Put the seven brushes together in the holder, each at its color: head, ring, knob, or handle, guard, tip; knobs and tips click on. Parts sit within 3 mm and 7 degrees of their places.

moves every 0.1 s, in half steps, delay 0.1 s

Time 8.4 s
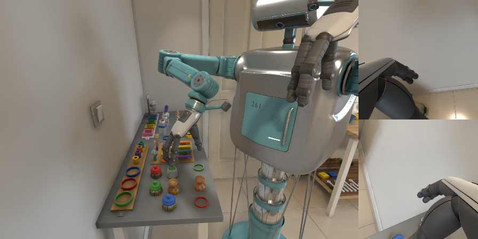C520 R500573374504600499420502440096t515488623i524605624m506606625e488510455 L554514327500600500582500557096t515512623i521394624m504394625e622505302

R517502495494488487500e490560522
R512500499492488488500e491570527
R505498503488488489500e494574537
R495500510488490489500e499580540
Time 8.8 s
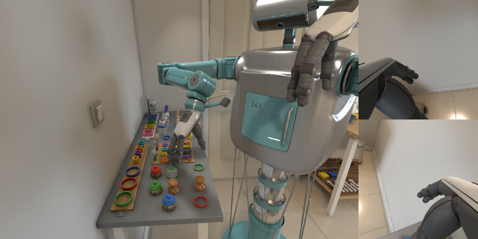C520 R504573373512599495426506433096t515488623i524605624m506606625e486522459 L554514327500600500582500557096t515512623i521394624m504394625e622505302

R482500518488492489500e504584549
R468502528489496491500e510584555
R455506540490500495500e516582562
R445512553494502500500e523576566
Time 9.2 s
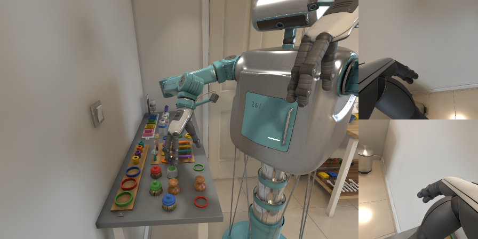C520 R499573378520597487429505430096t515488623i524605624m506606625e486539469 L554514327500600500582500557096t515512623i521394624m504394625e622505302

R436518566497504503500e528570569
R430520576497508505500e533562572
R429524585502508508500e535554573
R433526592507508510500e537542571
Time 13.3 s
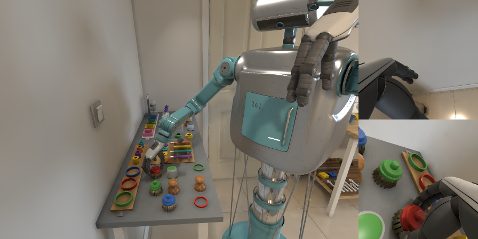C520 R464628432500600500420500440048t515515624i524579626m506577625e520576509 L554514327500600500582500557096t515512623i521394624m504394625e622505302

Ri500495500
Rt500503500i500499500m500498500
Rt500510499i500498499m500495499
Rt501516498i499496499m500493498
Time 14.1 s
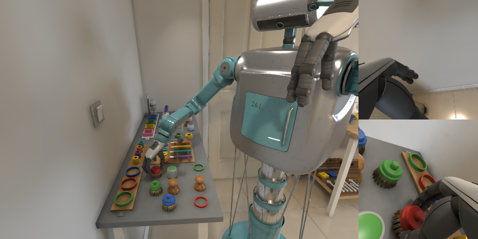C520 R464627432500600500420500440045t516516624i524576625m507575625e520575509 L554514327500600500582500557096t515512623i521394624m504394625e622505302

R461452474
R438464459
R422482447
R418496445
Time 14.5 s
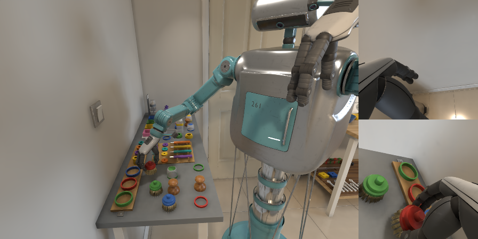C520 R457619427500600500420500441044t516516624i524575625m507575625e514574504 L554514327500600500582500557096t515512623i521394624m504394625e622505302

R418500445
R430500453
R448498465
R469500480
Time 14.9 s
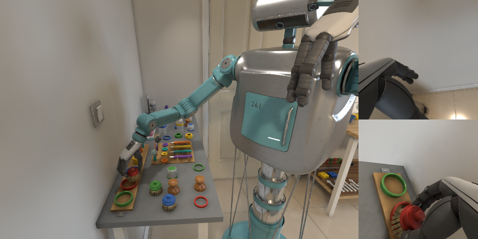C520 R440618415501600500420501440044t516516624i524575625m507575625e505573486 L554514327500600500582500557096t515512623i521394624m504394625e622505302

R487500491
hold
hold
R501510504
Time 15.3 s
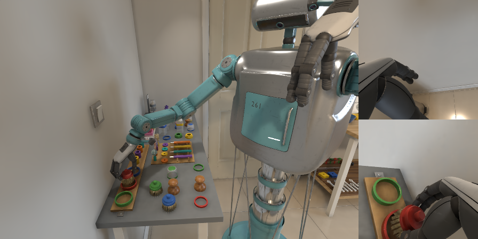C520 R436618413500600500420500440044t516516624i524575625m507575625e503571482 L554514327500600500582500557096t515512623i521394624m504394625e622505302

R501520504498502501500
R501526502
R500524500
R500522500
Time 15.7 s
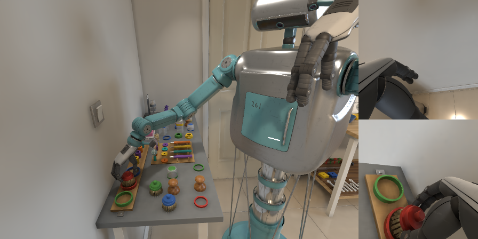C520 R436621413500600499419499441044t516516624i524575625m507575625e504573482 L554514327500600500582500557096t515512623i521394624m504394625e622505302

R500520500
hold
R500504500
hold
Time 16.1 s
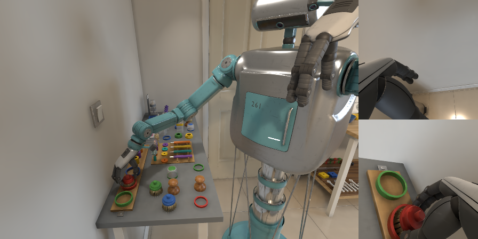C520 R436625413500600499419499441044t516516624i524575625m507575625e505573481 L554514327500600500582500557096t515512623i521394624m504394625e622505302

hold
Rt500507499i500497499m500496499
Rt501500500i500499500m500499500
Rt500499500i500501500m500501500
Rt500499500i500502500m500502500
Rt500498500i500503500m500503500
Rt500498500i500503500m500503500
Rt500494500i500506500m500507500
Rt499496500
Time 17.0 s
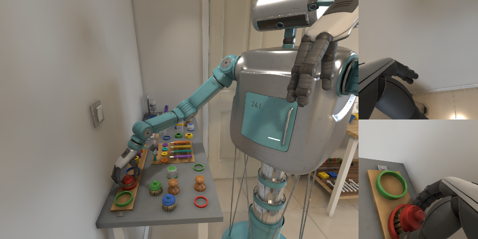C520 R436625413500600499419499441052t516512624i524579625m507579625e505574481 L554514327500600500582500557096t515512623i521394624m504394625e622505302

Ri500504500
Ri500502500
R500488500t500496500i500505500m500505500
R500468500t500493500i500508500m500508500
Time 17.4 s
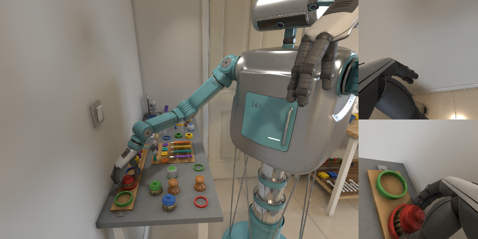C520 R436625413500600499419499441060t515509624i524584625m507584625e505574481 L554514327500600500582500557096t515512623i521394624m504394625e622505302

R519456494
R555462480
R583474472
R596484466
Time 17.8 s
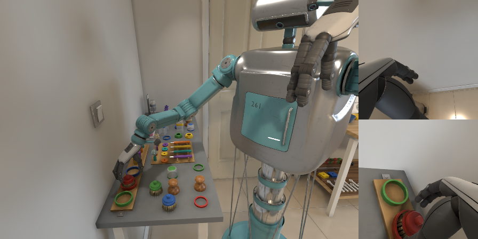C520 R444617411500600499419499441074t515502625i524591625m507591625e506574484 L554514327500600500582500557096t515512623i521394624m504394625e622505302

R602492464
R604496462
R604496462
R602494464502500499500e525522487
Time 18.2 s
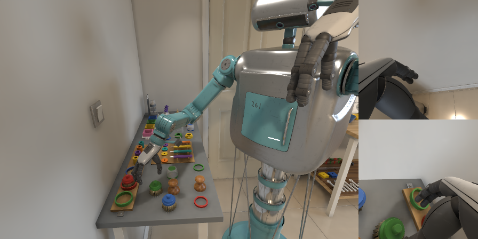C520 R465615403499600499419499441074t515502625i524591625m507592625e512580485 L554514327500600500582500557096t515512623i521394624m504394625e622505302

R602494464
R602496464
R602496463
R602494463
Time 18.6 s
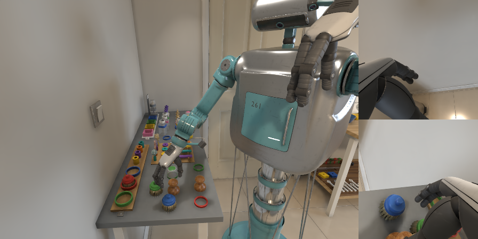C520 R487614396499600500419499441074t515502625i524591625m507592625e519585481 L554514327500600500582500557096t515512623i521394624m504394625e622505302

R600498465
R598502466
R580512473
R549524482
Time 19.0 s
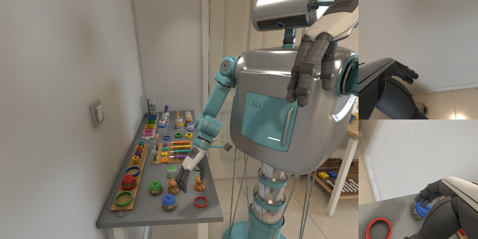C520 R508614389500600500419499441074t515502625i524591625m507592625e528590474 L554514327500600500582500557096t515512623i521394624m504394625e622505302

R523526491
R508514498
hold
hold
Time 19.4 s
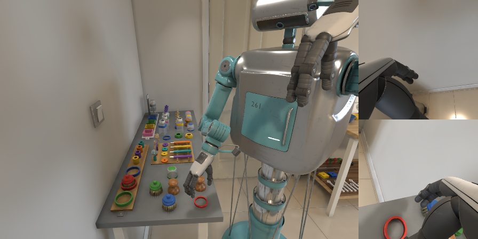C520 R513618387500600500419500441074t515502625i524591625m507592625e532592472 L554514327500600500582500557096t515512623i521394624m504394625e622505302

R498528501t500502500i500497500m500497500
R498556501t500505500i500494500m500495500e504502513
R499568502
R499562502t500504500i500494500m500495500
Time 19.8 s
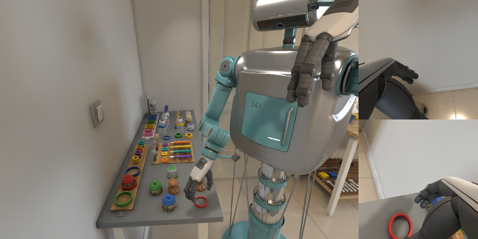C520 R512625387500600500419500441068t515505625i524588625m507588625e532592473 L554514327500600500582500557096t515512623i521394624m504394625e622505302

R500546500t500504500i500495500m500495500
R500528500t500504500i500495500m500495500
R500512500t500504500i500495500m500495500
Rt500504500i500495500m500495500
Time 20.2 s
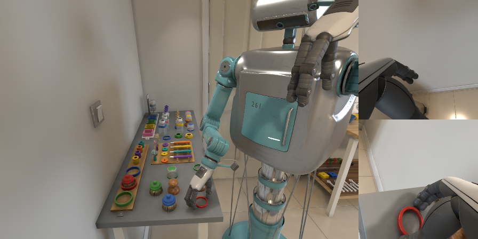C520 R512633387500600500419499441059t515508624i524581625m507583625e534593475 L554514327500600500582500557096t515512623i521394624m504394625e622505302

Ri500495500m500495500
Rt500505500i500495500m500495500
Ri500495500m500495500
Rt500505500i500495500m500495500
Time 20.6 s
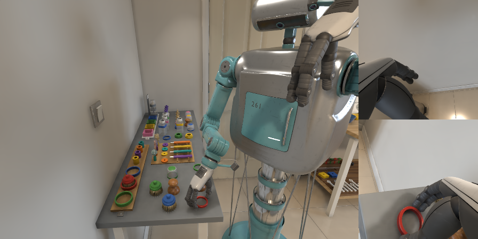C520 R512633387500600500419499441053t515510624i524576625m507579625e534593475 L554514327500600500582500557096t515512623i521394624m504394625e622505302

Rt500501500i499500500m500495500
Rm500495500
R501506502502500499500i500501500m500495500
Rt500503500i500499500m500499500
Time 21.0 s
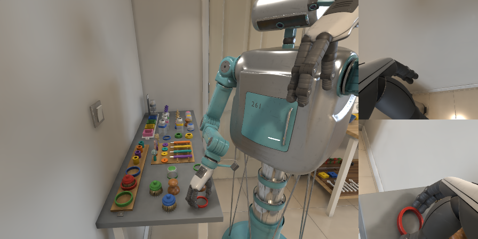C520 R512633387500600499419499441050t515510624i523575625m507575625e534593475 L554514327500600500582500557096t515512623i521394624m504394625e622505302

Rt500507500i500497500m500499500
R501502502t500508500
R501498502t500507500m500498500
R500484500i500496499m500497499
R500466500
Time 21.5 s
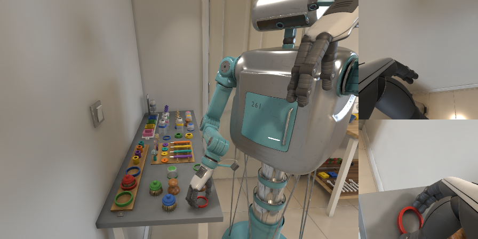C520 R512633388500600500419500441049t515511625i524575626m507575626e534593475 L554514327500600500582500557096t515512623i521394624m504394625e622505302

R492444502
R479428508t500505500i500497500
R454432515e459482501
R427454523
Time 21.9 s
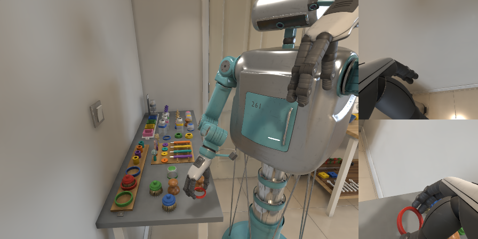C520 R509621388500600500419500441048t515511625i524574625m507574625e532592474 L554514327500600500582500557096t515512623i521394624m504394625e622505302

R409474530m500498500
R403486532
R401488532
R401488532
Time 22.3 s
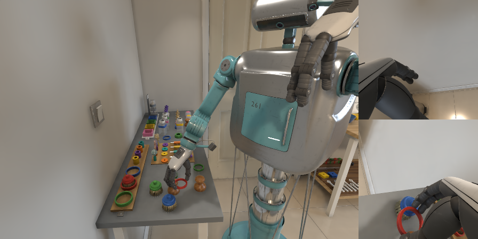C520 R490615394500600500419500441049t515511625i524574626m507574625e522587478 L554514327500600500582500557096t515512623i521394624m504394625e622505302

R403490532
R403490532
R404490534
R404488534
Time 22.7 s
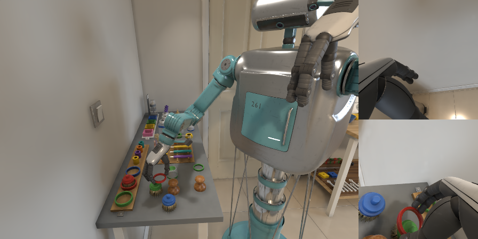C520 R470613401500600500419500441049t515511625i524574626m507574625e514581483 L554514327500600500582500557096t515512623i521394624m504394625e622505302

R403488532
R403490532
R405492531
R409498530
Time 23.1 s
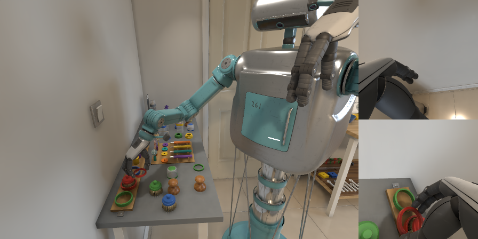C520 R449611408500600500419500441049t515511625i524574626m507574625e507575484 L554514327500600500582500557096t515512623i521394624m504394625e622505302

R426508525
R454522515
R481522507
R496512501
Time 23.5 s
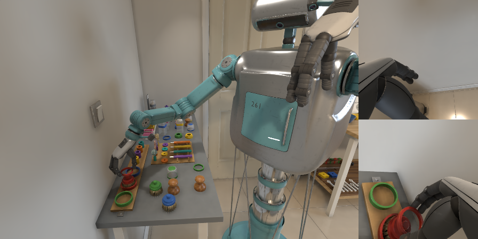C520 R436613412500600500419501441049t515511625i524574626m507574625e503571481 L554514327500600500582500557096t515512623i521394624m504394625e622505302

hold
hold
R500500500
R500502500
R500510500t501505499
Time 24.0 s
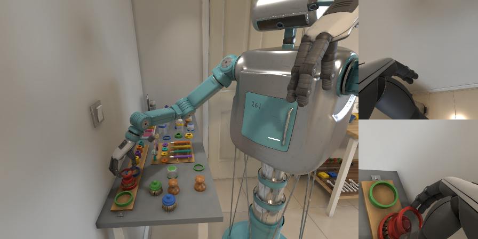C520 R436614412500600500419500441049t515511625i524574626m507574625e503571481 L554514327500600500582500557096t515512623i521394624m504394625e622505302

R502520499
R502526499501500502500
R500528500
R500524500
